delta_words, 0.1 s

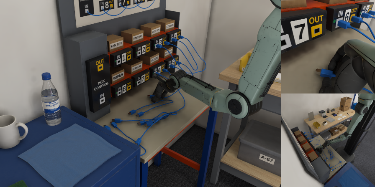R 79 716 1246, -49 87 9, 20 0 98, 11, tips 23 35 128, 24 78 131, 8 53 89, -14 48 80. Base. Camera 714, 1 48 88, 100 -2 0

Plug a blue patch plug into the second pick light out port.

R left 1 down 2 tipaway 0 close 6t499504501i500495500m500500499r500500500 B500500500
